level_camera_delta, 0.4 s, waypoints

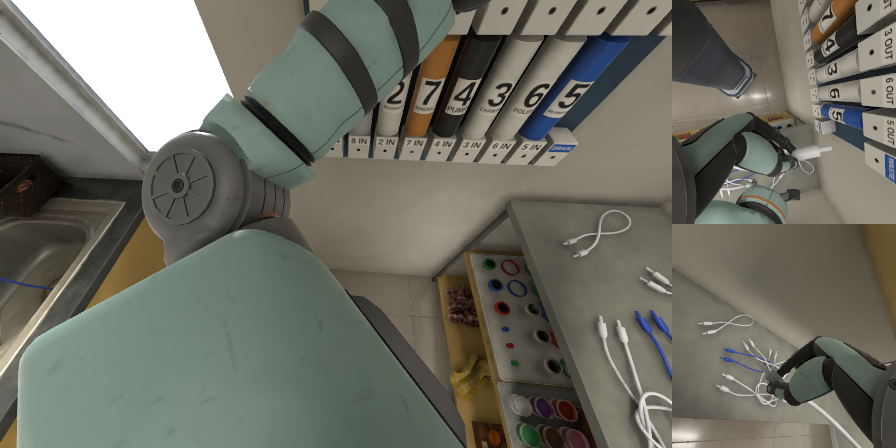R 593 264 136, -5 99 -9, 84 0 -54, 2, tips 15 29 104, 14 50 105, 6 38 53. L 425 77 261, 73 40 55, 41 -90 11, 0, tips 12 -32 105, 18 -48 106, 3 -42 105. Base. Head 54 57. Camera 1479, -2 85 53, 100 2 0

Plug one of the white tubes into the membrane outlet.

R500500501500500500498t502525489i503478489m500500500 L500500501500500500501t503481492i498513495m501505497 B500500500 E498484
